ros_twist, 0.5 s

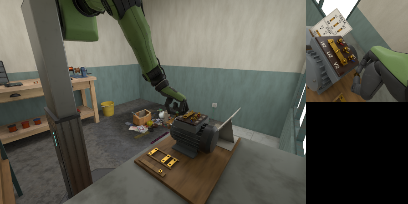R 210 -539 208, -7 -11 -99, 47 -88 7, 2, tips 18 34 106, 19 58 108, 7 44 63, -10 42 56. Base. Camera -271 -861 469, 68 66 -32, 70 -72 -1

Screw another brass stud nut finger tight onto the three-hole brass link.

twist: {linear: {x: 0.134, y: -0.015, z: 0.004}, angular: {x: 0.00, y: 0.00, z: 0.70}}
gripper: {position: 0.000}
thumb: {thumb_x: -0.001, thumb_y: -0.002, thumb_z: 0.002}
index: {index_x: 0.000, index_y: -0.001, index_z: -0.002}
middle: {middle_x: 0.000, middle_y: 0.002, middle_z: 0.000}
ring: {ring_x: 0.000, ring_y: 0.004, ring_z: -0.001}
cmd_vel: {linear: {x: 0.000, y: 0.000}, angular: {z: 0.000}}
